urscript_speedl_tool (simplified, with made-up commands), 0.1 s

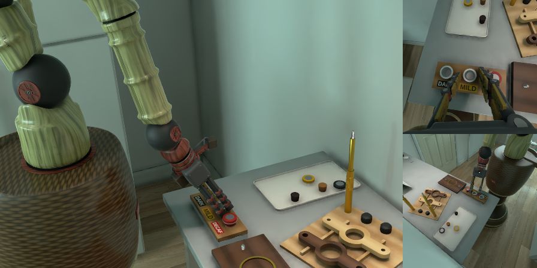R -19 766 1090, 40 89 24, 51 1 -86, 48. Camera 1584, -4 46 89, 100 8 0

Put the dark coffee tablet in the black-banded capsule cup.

speedl(in_tool([0.059, 0.008, -0.072, 0.00, 0.00, 0.00]), a=5)
rq_move(162)
